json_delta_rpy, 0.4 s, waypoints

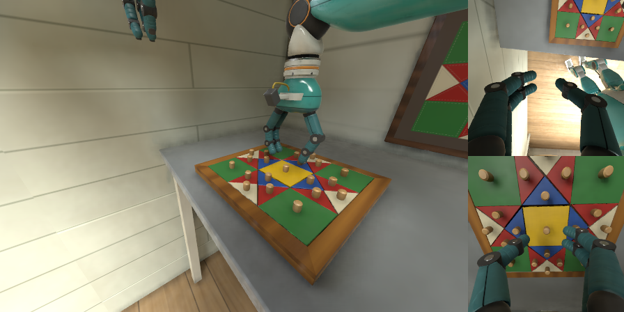R 530 73 75, 0 0 -100, 43 90 -1, 52, tips 0 -35 146, 12 35 147, -12 34 147. L 418 322 302, 0 0 -100, -44 -90 0, 29, tips 0 24 146, 12 -23 147, -12 -22 147. Base. Camera 184 41 209, 82 40 -41, 44 -90 0

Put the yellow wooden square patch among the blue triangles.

{"right": {"position": {"x": 0.7, "y": 21.2, "z": 84.1}, "rotation": {"roll": -0.1, "pitch": 0.1, "yaw": 0.0}, "grip": 0.62, "thumb": {"thumb_x": 0.0, "thumb_y": -13.2, "thumb_z": -1.1}, "index": {"index_x": 0.0, "index_y": 12.9, "index_z": -1.2}, "middle": {"middle_x": 0.0, "middle_y": 14.4, "middle_z": -1.2}}, "left": {"position": {"x": 0.1, "y": 0.4, "z": -0.1}, "thumb": {"thumb_x": 0.0, "thumb_y": 0.1, "thumb_z": 0.0}, "index": {"index_x": 0.0, "index_y": -0.1, "index_z": -0.1}, "middle": {"middle_x": 0.0, "middle_y": -0.1, "middle_z": 0.0}}, "base": {"forward": 0.1, "left": 0.0, "turn_left": 0.0}}
